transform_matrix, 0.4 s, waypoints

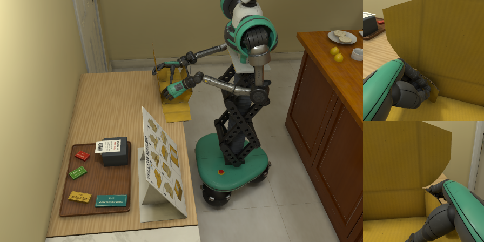R 455 -87 917, 50 59 -63, 86 -30 40, 96, tips 18 -13 123, 21 100 126, 4 106 126, -13 107 122, -28 105 102. L 439 93 939, 40 -54 -74, -83 -55 -5, 0, tips 14 -43 123, 21 -51 125, 4 -49 125, -12 -51 122, -28 -53 109. Base. Camera 501 1681 2126, -7 -75 -66, -100 9 0
right matrix: -0.047 0.863 0.503 0.455 0.748 -0.303 0.591 -0.087 0.662 0.404 -0.631 0.917; gripper: 0.096; thumb: 0.018 -0.013 0.123; index: 0.021 0.100 0.126; middle: 0.004 0.106 0.126; ring: -0.013 0.107 0.122; little: -0.028 0.105 0.102
left matrix: 0.384 -0.832 0.400 0.439 -0.638 -0.552 -0.537 0.093 0.668 -0.049 -0.743 0.939; gripper: 0.000; thumb: 0.014 -0.043 0.123; index: 0.021 -0.051 0.125; middle: 0.004 -0.049 0.125; ring: -0.012 -0.051 0.122; little: -0.028 -0.053 0.109
base: 0.000 0.000 0.000

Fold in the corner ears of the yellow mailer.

right matrix: -0.061 0.858 0.510 0.453 0.769 -0.286 0.572 -0.084 0.637 0.427 -0.642 0.901; thumb: -0.005 -0.018 0.117; index: 0.022 0.102 0.125; middle: 0.004 0.105 0.126; little: -0.028 0.104 0.102
left matrix: 0.405 -0.819 0.406 0.442 -0.629 -0.572 -0.526 0.093 0.663 -0.043 -0.747 0.936; thumb: 0.017 -0.054 0.119; index: 0.020 -0.043 0.123; middle: 0.004 -0.046 0.124; ring: -0.012 -0.052 0.122
